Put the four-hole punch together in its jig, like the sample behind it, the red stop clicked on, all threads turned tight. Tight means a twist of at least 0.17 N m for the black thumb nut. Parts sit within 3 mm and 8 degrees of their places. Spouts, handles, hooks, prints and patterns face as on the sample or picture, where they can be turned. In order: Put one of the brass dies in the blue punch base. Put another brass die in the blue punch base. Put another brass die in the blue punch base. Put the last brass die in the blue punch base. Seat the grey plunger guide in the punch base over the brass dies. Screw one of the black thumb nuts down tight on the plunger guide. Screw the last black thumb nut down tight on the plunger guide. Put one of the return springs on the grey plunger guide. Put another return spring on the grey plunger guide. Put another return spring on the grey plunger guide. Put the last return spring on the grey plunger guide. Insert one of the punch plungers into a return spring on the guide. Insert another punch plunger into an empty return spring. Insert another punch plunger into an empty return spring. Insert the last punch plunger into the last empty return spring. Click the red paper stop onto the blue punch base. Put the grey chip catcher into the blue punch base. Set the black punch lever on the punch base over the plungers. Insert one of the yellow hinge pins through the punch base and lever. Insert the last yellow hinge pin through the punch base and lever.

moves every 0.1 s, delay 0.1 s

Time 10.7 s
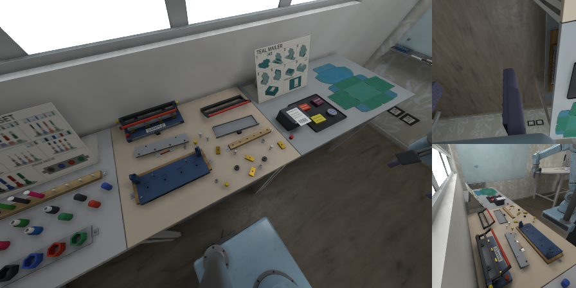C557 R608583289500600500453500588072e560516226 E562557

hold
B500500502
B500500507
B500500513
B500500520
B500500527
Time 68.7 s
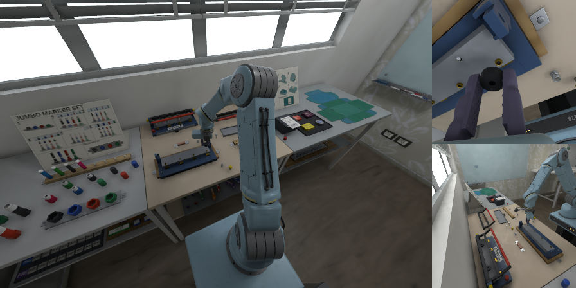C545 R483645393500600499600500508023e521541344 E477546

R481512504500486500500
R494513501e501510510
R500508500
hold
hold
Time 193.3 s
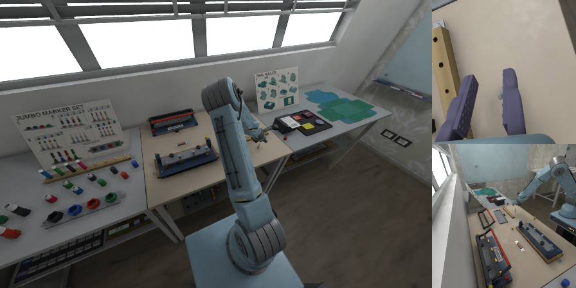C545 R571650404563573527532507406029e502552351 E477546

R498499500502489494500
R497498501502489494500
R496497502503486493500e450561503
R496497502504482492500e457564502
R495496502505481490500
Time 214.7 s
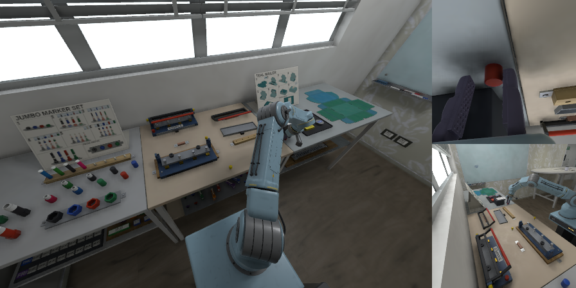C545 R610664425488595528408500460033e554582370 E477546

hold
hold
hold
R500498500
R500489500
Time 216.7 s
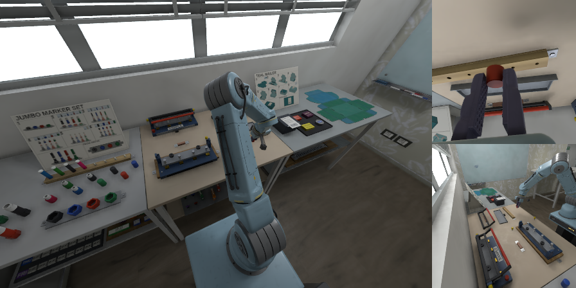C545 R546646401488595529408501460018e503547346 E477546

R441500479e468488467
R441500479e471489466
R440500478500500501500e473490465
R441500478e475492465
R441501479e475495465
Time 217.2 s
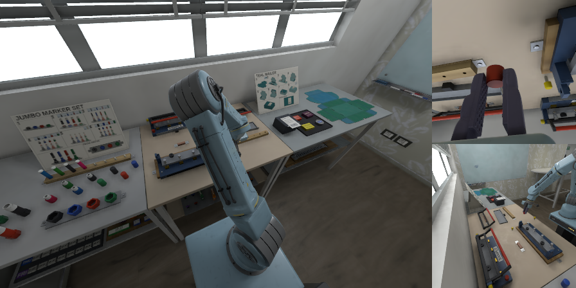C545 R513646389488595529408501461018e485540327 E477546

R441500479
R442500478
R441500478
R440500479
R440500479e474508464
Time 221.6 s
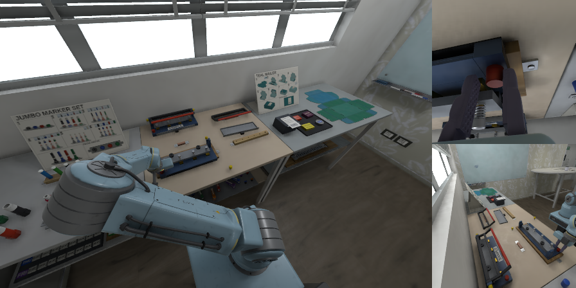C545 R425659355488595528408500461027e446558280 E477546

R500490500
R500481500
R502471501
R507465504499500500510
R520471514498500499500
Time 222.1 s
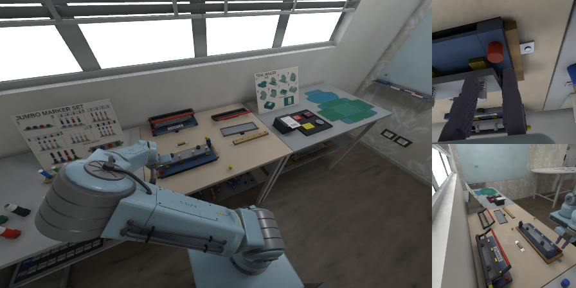C545 R426649356488595528408500460027e449555278 E477546

R534483525498501499500
R544493532497501499500
R549498534496501498500
R550501536496501498500
R550502536497501499500
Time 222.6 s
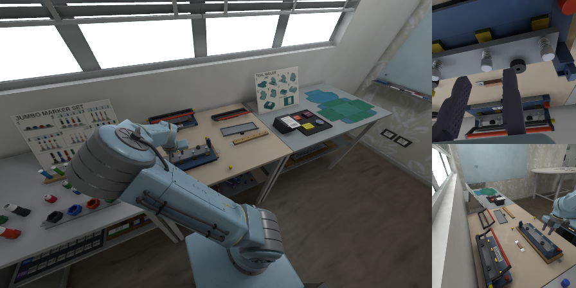C545 R450642373491597522408500462037e457547295 E477546

R550501535497501499500
R550500535496502498500
R550501535496502498500
R550501535497501498500
R550501535497501499500
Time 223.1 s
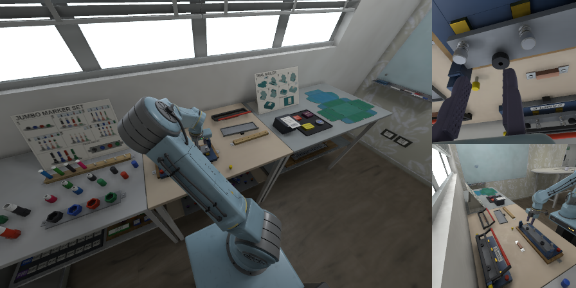C545 R475643391494599516407500464037e463548313 E477546

R549501535496501499500
R550500535496501498500
R550500535497501498500
R549501535497502499500
R550501535497502499500
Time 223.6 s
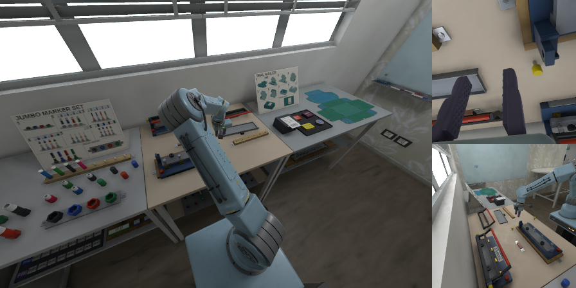C545 R502643411497600509406500466037e475554337 E477546

R550501535497501498500
R550501535496501498500
R548502534496501499500
R544504531497501499500
R535511524498501499500
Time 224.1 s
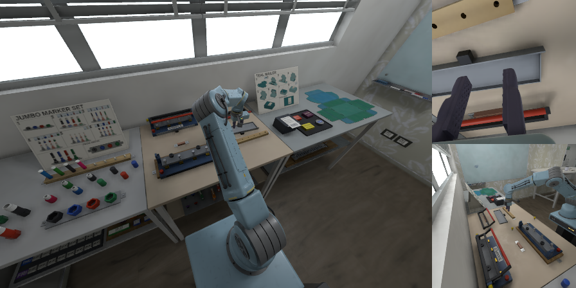C545 R529643430499600502405500468037e493565358 E477546

R525520518
R515526511
R506527505500500500500
R501522501
R500515500
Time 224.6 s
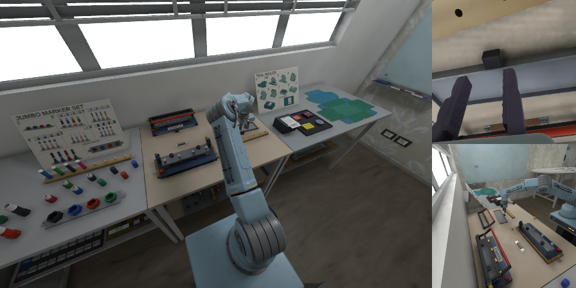C545 R539655437500600500405500468037e504577368 E477546

R500508500
hold
hold
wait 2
R501505500
R501510501500501500500
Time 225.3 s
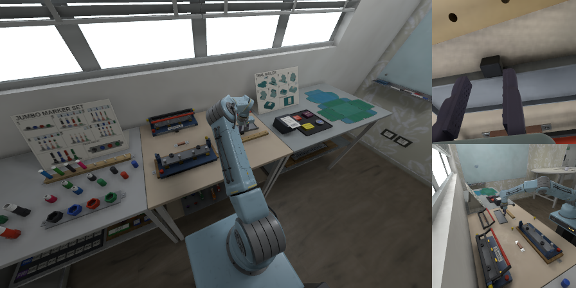C545 R539658437500600500405500469037e503580369 E477546

R501512501
R500511501
R500510500
R500509500500500500478
hold
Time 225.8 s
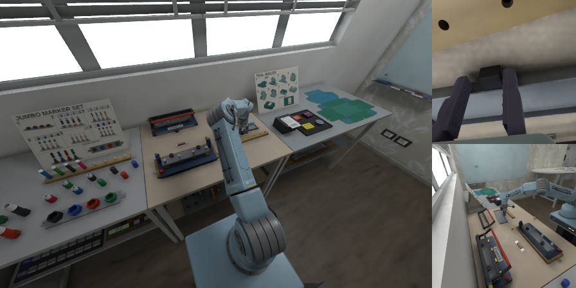C545 R539664437500600500405500469037e504583371 E477546

hold
hold
hold
hold
R500498500
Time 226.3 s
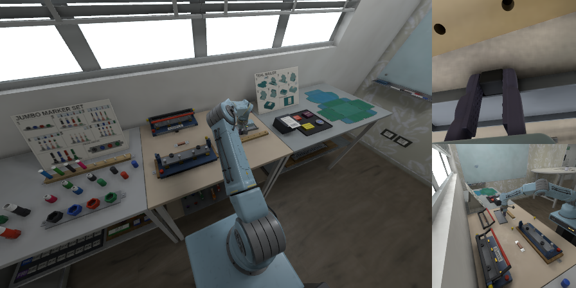C545 R539665437500600500405500469023e503584371 E477546

R500488500500500500490
R500476500
R499465500
R497460497
R492460488
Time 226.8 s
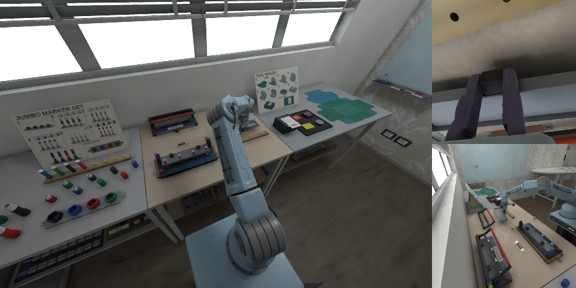C545 R539656437500600500405500469022e504579369 E477546

R484466477500499500500
R474479464
R466491453
R463498448500499499500
R462500447
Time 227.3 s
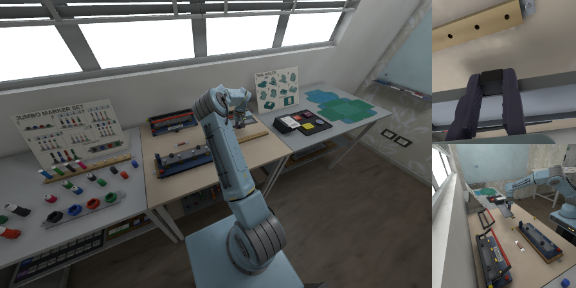C545 R528641422500600501405500469022e492562355 E477546

R462500447499498500500e472474457
R462500447e477475456
R462500448500499500500
R462501447500499500500
R462501447500499500500
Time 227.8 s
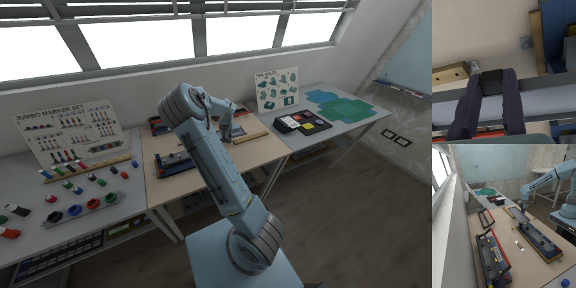C545 R507642392500600500406500466022e476548330 E477546

R462500448500499500500
R462500448500498500500
R462500447
R462500447499499500500
R464501450499499500500
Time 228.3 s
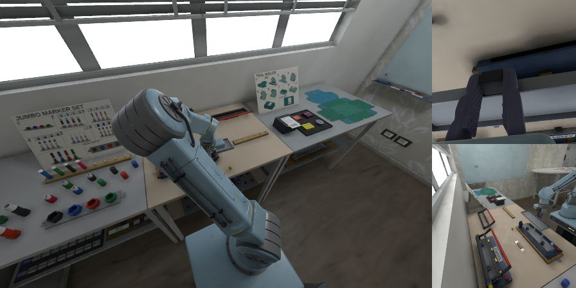C545 R486642363500600501407501464022e469539302 E477546

R469507457
R474515464500499500500
R482524477
R490529487
R496532495
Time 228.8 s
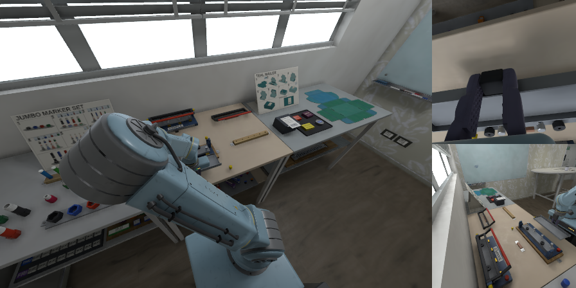C545 R471648341501600500407501463022e464539285 E477546

R499532499
R501525500
R501516500
R500507500
R500503501
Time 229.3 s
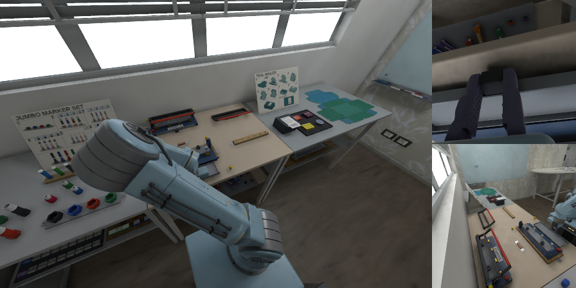C545 R470663340501600500407501463022e457547292 E477546

hold
hold
R499499500
hold
hold
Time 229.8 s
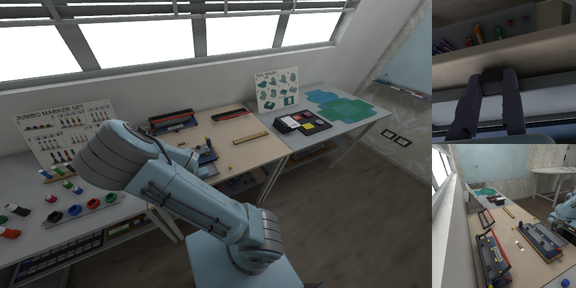C545 R470663340501600500407501463022e457547293 E477546

R500501503
R499503505
R498503506
R498501504
R499500502
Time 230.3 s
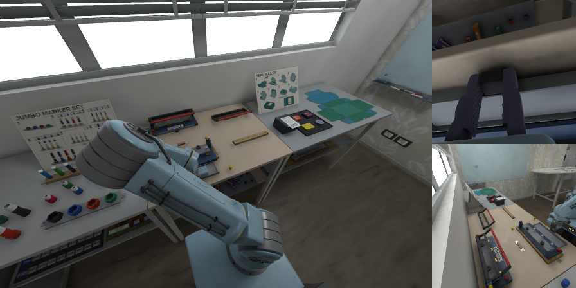C545 R469665342501600500407501463022e456548294 E477546

R499501501
R498502503
R497501505
R498500504
R499499502
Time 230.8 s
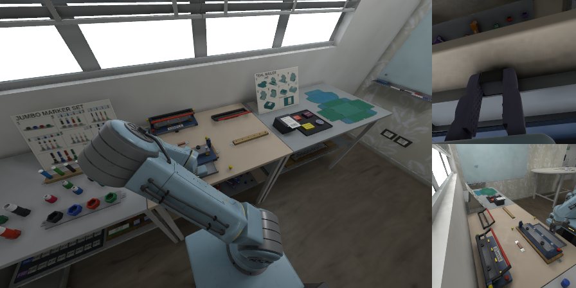C545 R468665344500600500407500463022e455549295 E477546

R500500502
hold
R499500501
R499500501
hold
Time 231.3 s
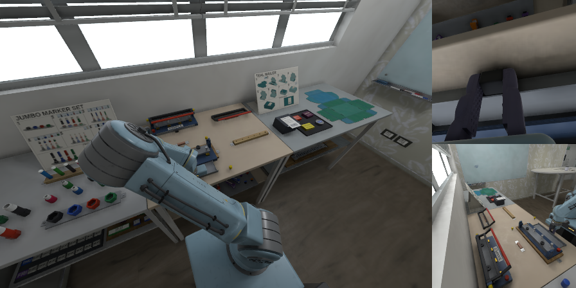C545 R468665344501600500407501463022e455550296 E477546

R500500501
hold
hold
R499500506500498500500
R498500512
R496500515499499500500
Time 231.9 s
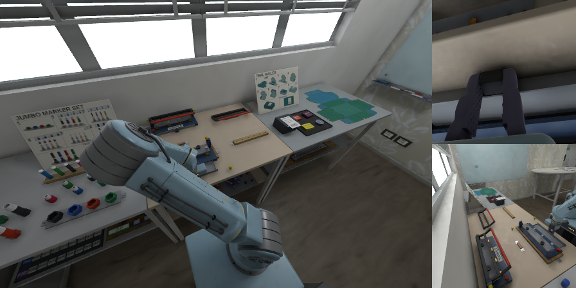C545 R467665346500600500408500461022e455550297 E477546

R495499515
R494500514500499500500
R494500515
R494500514
R494500514
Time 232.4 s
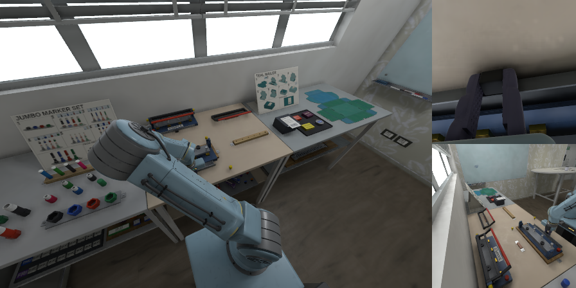C545 R465665355500600500408500460022e453553301 E477546

R495500513
R495500511
R496500508
R497500506
R499500504
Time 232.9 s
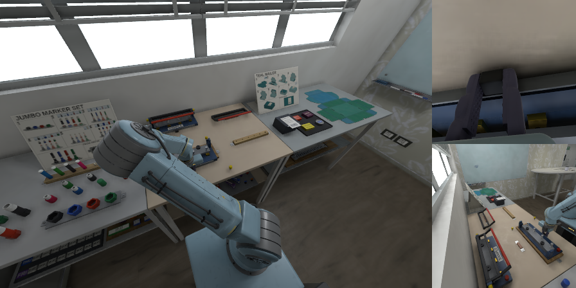C545 R462665361500600500408500460022e452556304 E477546

hold
hold
R500500501
R500500500500500500510
R500500500500500500508
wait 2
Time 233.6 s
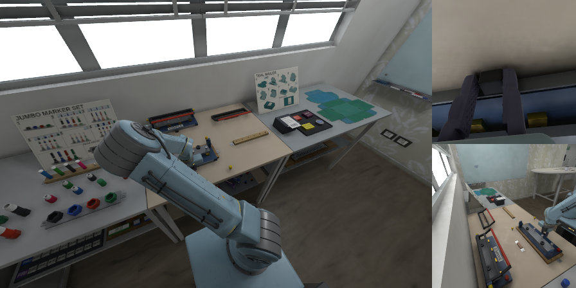C545 R462665361500600500408500460031e452556304 E477546

R500499500
R500492498
R500482496
R500471497
R502463501500499500492
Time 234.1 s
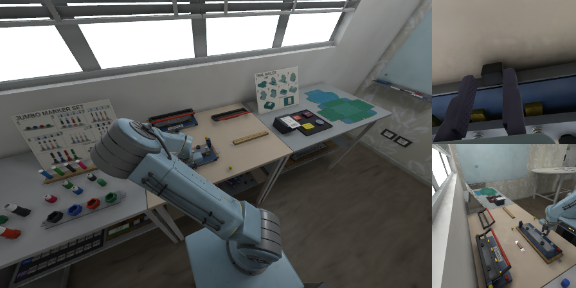C545 R462659360500600500408500460031e453553302 E477546

R507462510501496499500
R514468520502492497500
R523479535503487495500
R530490546504482494500
R534496552505480494500
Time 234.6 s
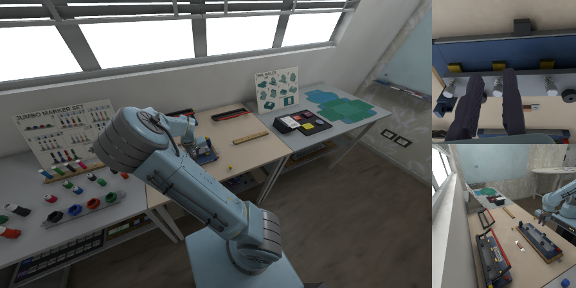C545 R470643372505600504416507446023e460546301 E477546

R535498553505480494500
R536498553505480494500
R535499553505480494500
R535499553505480494500
R535499553505479494500
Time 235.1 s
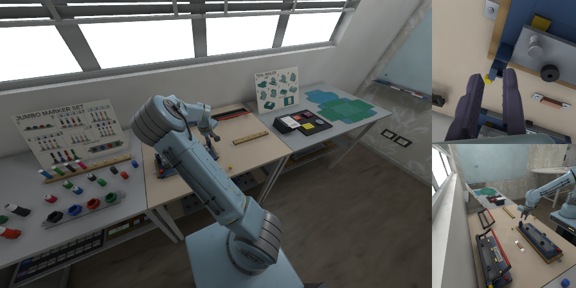C545 R489642401513598516444520420023e465551321 E477546

R535498553506479494500
R534498553506480494500e526509536
R533499553506480494500e530509536
R534499553506480494500
R534498554505479494500
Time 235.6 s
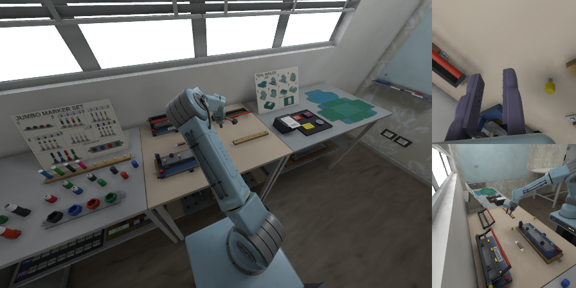C545 R508641430515594531481533408023e478557342 E477546

R534498554505479494500
R534499554506480494500
R532499553506480495500
R529502548505481495500
R525506540504484496500
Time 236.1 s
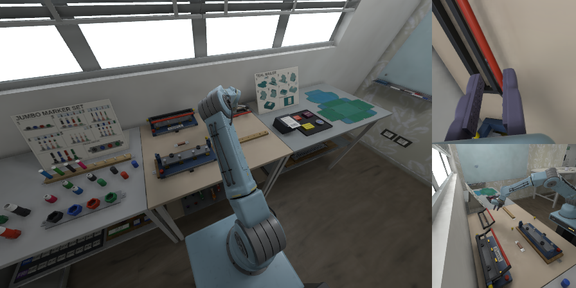C545 R527640459511589544521541412023e497567361 E477546

R516515528503489498500
R509523517503494499500
R503521507
R500515502501499500500
R500508500
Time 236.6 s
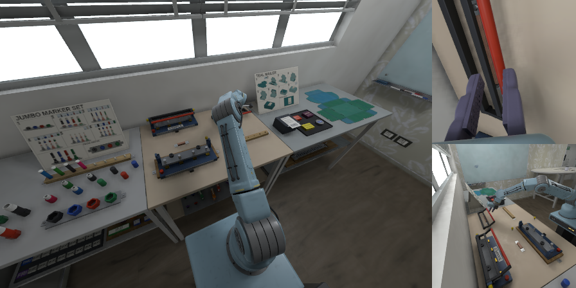C545 R533648470507587549535544417023e509579370 E477546

hold
hold
hold
R499505503
R498510507
R499513508
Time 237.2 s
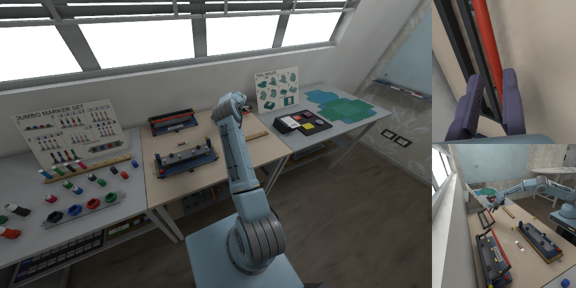C545 R533650470507587550536544418023e509580371 E477546

R501512507
R502510505
R501508505
R500505503
hold
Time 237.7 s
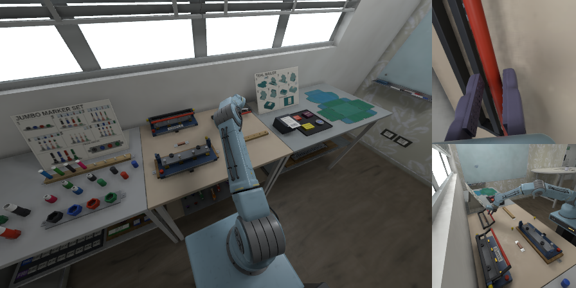C545 R533656474507587549535544418023e510587374 E477546

hold
R500499500500500500485
hold
hold
hold
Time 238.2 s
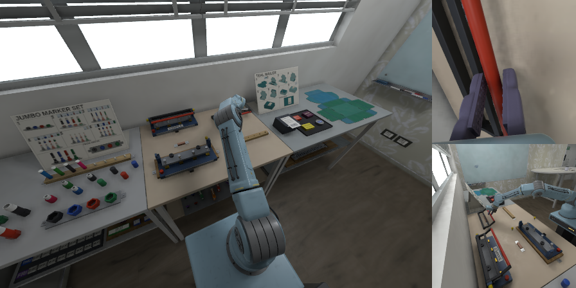C545 R533657474507587549535544418014e511588374 E477546

hold
hold
R499500499
R494496497
R487493494e492488494
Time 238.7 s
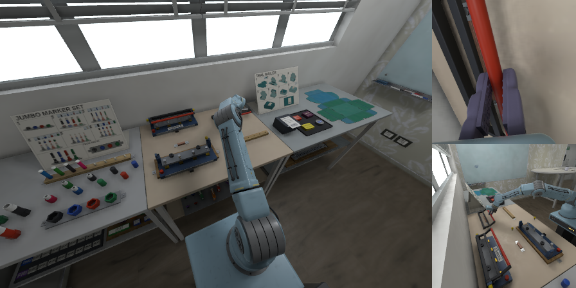C545 R533657474507587549535544417013e510588374 E477546

R481493487
R478496481
R475498479
R477500481
R487507485
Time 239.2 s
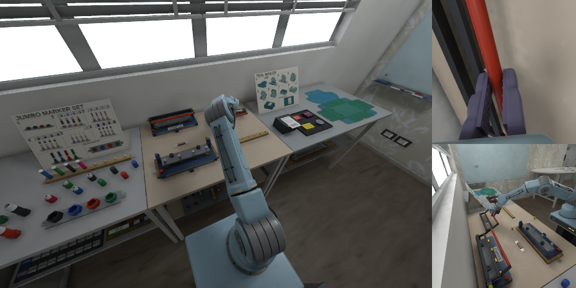C545 R522655465507587549536544418013e502579368 E477546

R496512489
R502514493
R502512495
R502511496
R502510497
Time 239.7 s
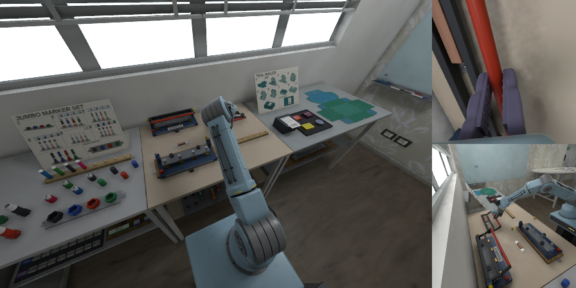C545 R520660461507586550536545418013e499576366 E477546

hold
R500503499
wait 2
R500501499
R500500500498500500510
R500500500498500500508
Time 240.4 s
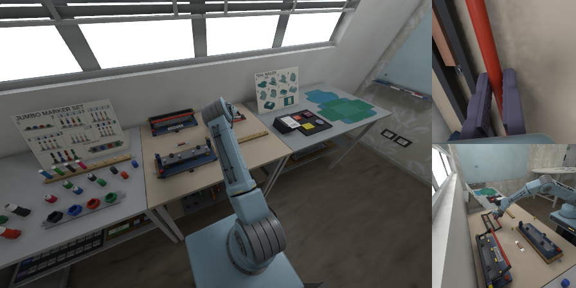C545 R520662460507586550536545418013e499577366 E477546

hold
hold
R500499499
R500495495
R500488492
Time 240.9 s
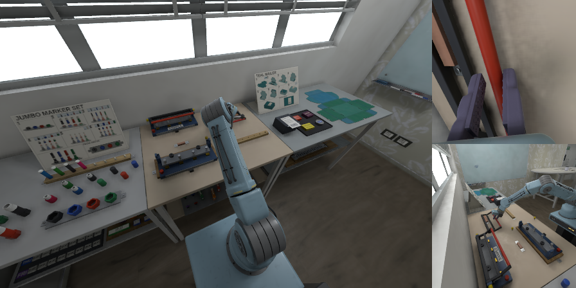C545 R520662459507587549536543417021e499577366 E477546

R499482495499499501503
R497481502496498502503
R495488512492498505500
R493497518489497506500
R493502520488496507500
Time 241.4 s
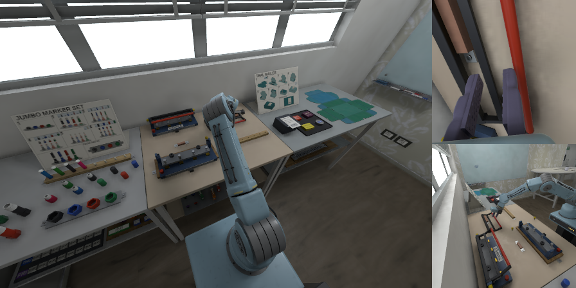C545 R518654462500592539536537414024e502578368 E477546

R492504517490496506500
R494507514491497505500
R495510513492497505500
R498511508495498503500
R499510503
